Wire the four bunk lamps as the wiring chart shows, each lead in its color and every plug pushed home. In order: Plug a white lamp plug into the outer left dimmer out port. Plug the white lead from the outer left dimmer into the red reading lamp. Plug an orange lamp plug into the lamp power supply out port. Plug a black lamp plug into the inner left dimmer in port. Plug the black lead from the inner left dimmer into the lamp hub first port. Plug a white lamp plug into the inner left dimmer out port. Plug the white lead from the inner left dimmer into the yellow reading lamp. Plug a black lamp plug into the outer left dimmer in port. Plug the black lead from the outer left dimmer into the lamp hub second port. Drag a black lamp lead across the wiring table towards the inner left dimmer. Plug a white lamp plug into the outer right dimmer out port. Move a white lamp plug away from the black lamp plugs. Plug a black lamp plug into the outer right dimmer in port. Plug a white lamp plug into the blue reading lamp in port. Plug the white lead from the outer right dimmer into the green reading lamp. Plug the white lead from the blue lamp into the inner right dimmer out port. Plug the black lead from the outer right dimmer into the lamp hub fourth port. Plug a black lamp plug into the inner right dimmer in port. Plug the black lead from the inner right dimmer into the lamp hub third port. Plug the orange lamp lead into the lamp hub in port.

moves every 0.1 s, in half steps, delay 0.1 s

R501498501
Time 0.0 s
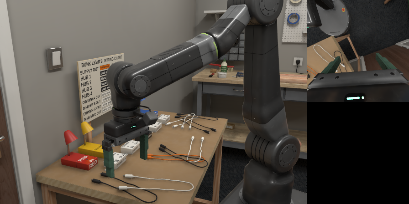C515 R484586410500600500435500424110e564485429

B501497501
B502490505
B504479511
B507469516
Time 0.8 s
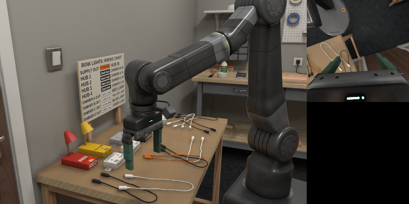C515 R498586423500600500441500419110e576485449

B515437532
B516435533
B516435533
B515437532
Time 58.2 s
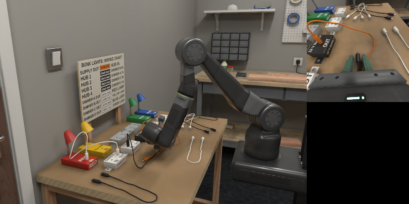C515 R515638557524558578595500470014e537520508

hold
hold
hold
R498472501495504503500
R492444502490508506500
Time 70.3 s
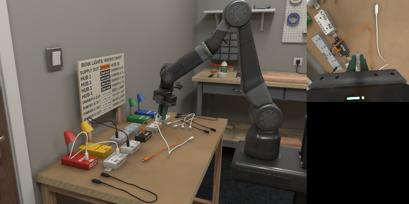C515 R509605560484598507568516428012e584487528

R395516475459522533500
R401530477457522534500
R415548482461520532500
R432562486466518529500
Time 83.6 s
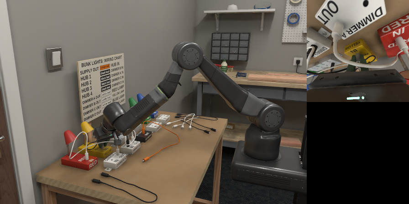C515 R443629536466581548420501440013e534524509

hold
hold
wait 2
R514476487
R524450474
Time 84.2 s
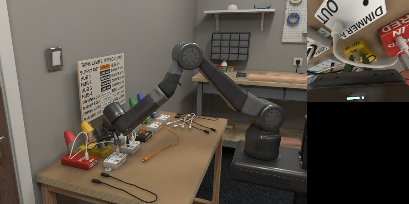C515 R444628535465581548420501440027e535523509

R530424464501492497500
R531416461503480494500
R527428463505466488500
R523448468508456482500
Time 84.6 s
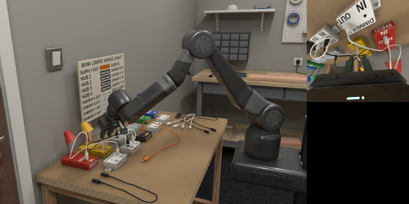C515 R449613528463581545427505432027e544514506

R518462471508452479500
R518470471510450478500
R518476471511450480500
R518482471513452479500
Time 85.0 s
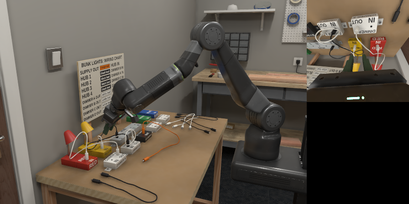C515 R453605521461584537459520411027e552506506

R518486471515452478500
R517490474515450478500
R515494475515450478500
R515496475517452478500
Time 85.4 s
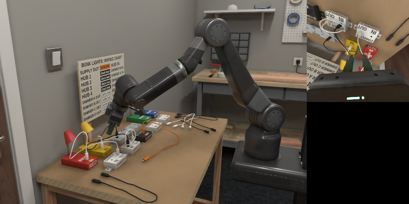C515 R456603515463587532498533406027e555504505

R515498475517454478500
R516500477519454477500
R516500479520452479500
R513502479522454478500
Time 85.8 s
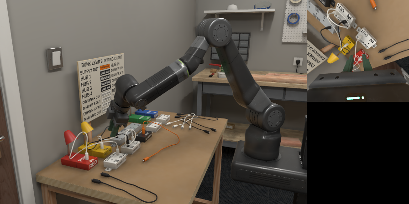C515 R459603509466589531542544421027e557503502

R513504479523454480500
R512508481523454480500
R513506483526456480500
R512506481527456482500
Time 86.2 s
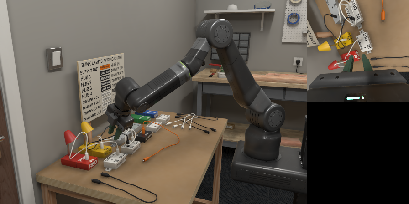C515 R461604505469588535569547445027e556504499

R511508480527454482500
R511510480528454484500
R509510481527454487500
R509512481528454488500
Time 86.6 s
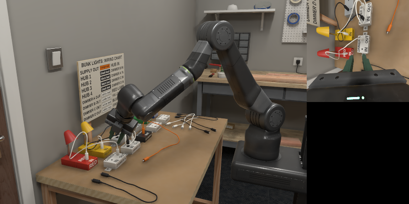C515 R463607499466583543589543488027e556506494

R509514481528454488500
R511516480526454489500
R511516480524452490500
R509518481525452492500
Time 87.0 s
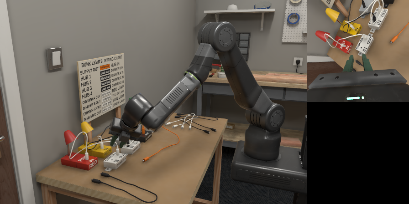C515 R465611495456578546590533529027e557507491

R508520479525452492500
R507522477524450493500
R507524480523450496500
R506526483523450496500
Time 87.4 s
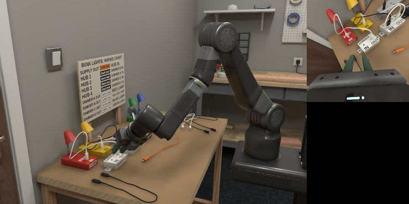C515 R466615490445572542576522562027e557507489

R503530482523450496500
R502530483521450497500
R501530486520454498500
R499532491516460500500
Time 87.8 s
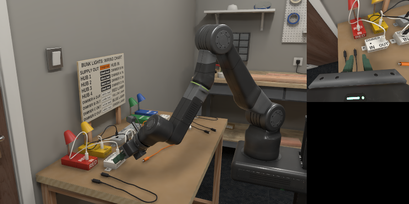C515 R467623486432567530544504590027e553509492

R496534493509472499500
R494530497504484500500
R496518500
hold
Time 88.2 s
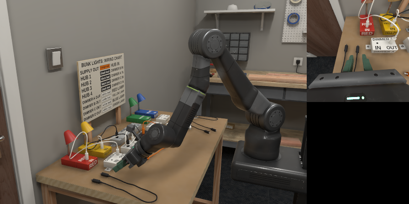C515 R466629485429566524531499595027e549512494

hold
hold
R485504506500508500500
R468512512500516500500
R460520514500520500500
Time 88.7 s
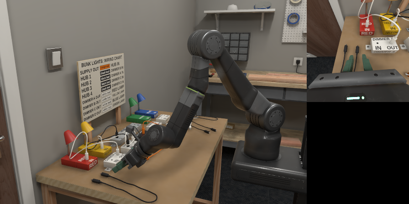C515 R464630485429566525533500594027e547514493

R459520517501520502500
R467526515501514502500
R477528509
R490516506
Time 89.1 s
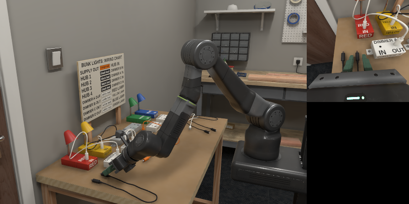C515 R455635488433566534545499589027e541522490

hold
R503498501
R503498501500500500474
hold
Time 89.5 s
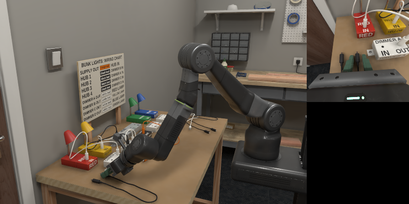C515 R454638489433566535546499589027e540524490

hold
R502498499
hold
hold
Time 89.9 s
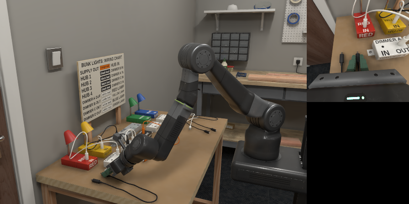C515 R454638489433566535546499589012e540524490

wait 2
R504476502495504503500
R502452503490510506500
R503440505483520510500
R504444507474530515500
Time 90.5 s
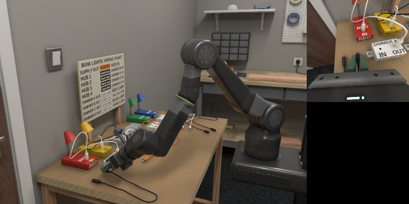C515 R454631489433565535550506586012e542521490

R505446509469536518500
R504450511467540519500
R504454511467540519500
R504458511467540519500
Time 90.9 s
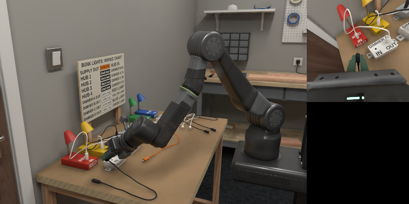C515 R454619491435565538571535561012e549513492

R504464511465540520500
R504468511465540520500
R505470513467540519500
R505472513467540519500
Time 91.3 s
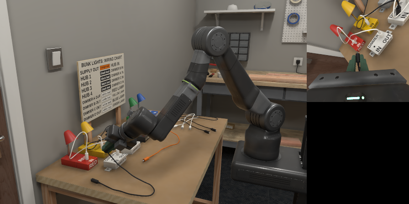C515 R455612494437566541577558525012e552510493

R505476513467540519500
R506478515467540519500
R506480515466538522500
R506482515466538522500
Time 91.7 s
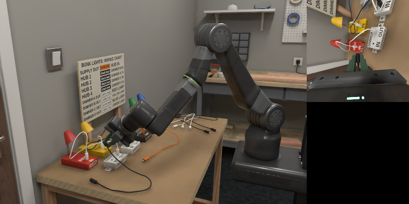C515 R455608496439567543571570491012e554508494

R505486513467540519500
R505488513467540519500
R505488513465540520500
R506490515465538520500
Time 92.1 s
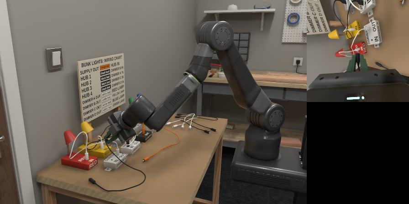C515 R456605500442569543548572449012e556506496

R506494515467538519500
R505496513467540519500
R504500514465540520500
R505502513465540520500
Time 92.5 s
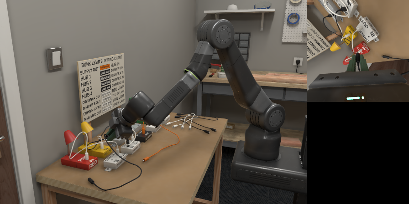C515 R457605502444572542518560422012e557505497

R505506513465538520500
R505508513467538519500
R505512513467540519500
R505516513466540522500
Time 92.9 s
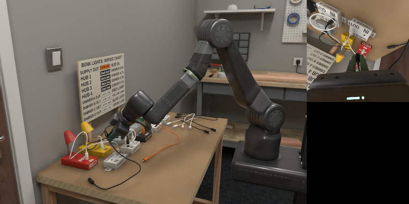C515 R457607505446574540484538409012e556504499

R505522513466540522500
R506530510465538520500
R505538509469534518500
R505542509474530515500
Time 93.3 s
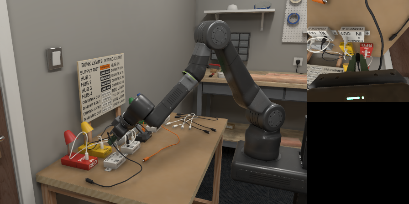C515 R458614507445575537454510412012e553506500

R504546507483520510500
R502544503491508505500
R503532501497502502500
R503518501
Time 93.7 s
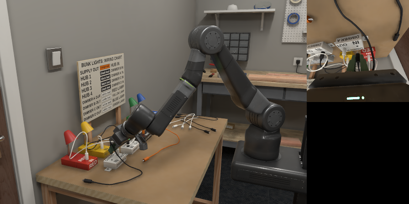C515 R458623508445576536446501416012e549510500

R503506501
hold
hold
hold
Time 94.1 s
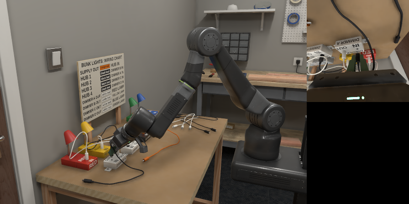C515 R458624508445576536446501416012e548511500

hold
R501506502
R499512503
R501512502
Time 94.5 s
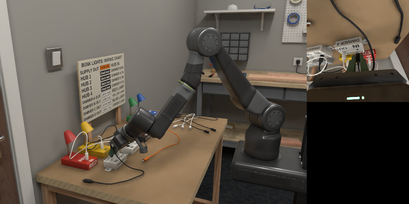C515 R458626508445576536446501416012e547512500

R503510501
R503510501
R502512503
R502514503
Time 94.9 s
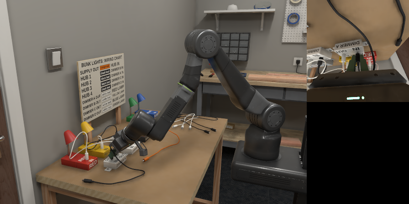C515 R458628508445575536446500416012e546513500

R501518502
R501520502
R501520502
R502510503
